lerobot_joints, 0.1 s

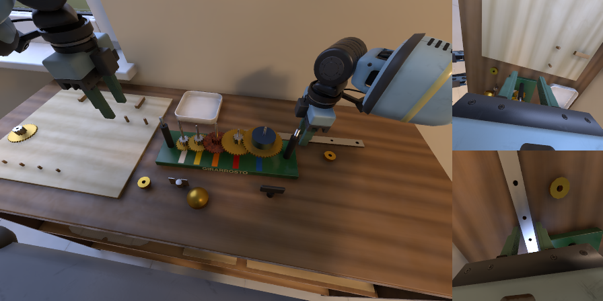R joints 125 27 -95 81 92 -86 -38, 595 -142 814, 0 1 -100, -100 -5 0, 33. L joints 137 57 -87 107 101 -101 -37, 495 302 942, 0 -1 -100, 100 4 0, 42. Torso joints 302. Base. Head 9 52. Camera 220 12 1195, 60 10 -79, 16 -99 0
{"right_j1.pos": 125.4, "right_j2.pos": 26.8, "right_j3.pos": -95.1, "right_j4.pos": 81.4, "right_j5.pos": 92.1, "right_j6.pos": -85.6, "right_j7.pos": -38.1, "right_grip.pos": 30, "left_j1.pos": 136.9, "left_j2.pos": 57.4, "left_j3.pos": -87.1, "left_j4.pos": 106.6, "left_j5.pos": 101.1, "left_j6.pos": -100.7, "left_j7.pos": -37.0, "left_grip.pos": 38, "t1.pos": 302.3, "forward.pos": 0.0, "left.pos": 0.0, "turn_left.pos": 0.0, "pan.pos": 9.4, "tilt.pos": 52.4}

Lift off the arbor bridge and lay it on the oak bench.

{"right_j1.pos": 125.5, "right_j2.pos": 26.9, "right_j3.pos": -95.0, "right_j4.pos": 81.7, "right_j5.pos": 92.2, "right_j6.pos": -85.7, "right_j7.pos": -37.8, "right_grip.pos": 35, "left_j1.pos": 136.9, "left_j2.pos": 57.4, "left_j3.pos": -87.1, "left_j4.pos": 106.6, "left_j5.pos": 101.1, "left_j6.pos": -100.7, "left_j7.pos": -37.0, "left_grip.pos": 38, "t1.pos": 302.3, "forward.pos": 0.0, "left.pos": 0.2, "turn_left.pos": 0.0, "pan.pos": 9.2, "tilt.pos": 52.4}
